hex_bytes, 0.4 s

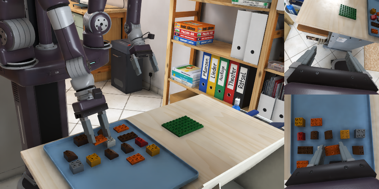R -117 482 751, 31 89 -33, -71 -1 -70, 47. L 40 429 1237, 35 78 -52, -79 -6 -61, 94. Base. Camera 537, 1 41 91, 100 -4 0

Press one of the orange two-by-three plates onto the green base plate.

8F951180B96F74C4E19C3800800800800800800000800800800
